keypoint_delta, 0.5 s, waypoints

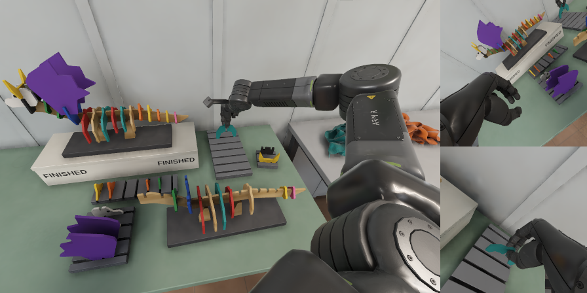R 34 483 654, -1 100 6, -21 -6 98, 0, tips 15 39 124, 23 55 126, 6 54 125, -10 40 64, -21 39 57. L -440 305 121, 0 100 6, 0 6 -100, 12, tips 15 -33 124, 24 -60 126, 6 -60 125, -10 -40 66, -22 -39 59. Base. Head -40 41. Camera 1406, 1 68 73, 100 -2 0

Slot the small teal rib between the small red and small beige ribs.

R512440442500500502492500490t503524489i497487495m499489494r500500495l500500496 L500499499500500502500500502t500500500i500500499m500500500r500500500l500500500 B500500500 E501500
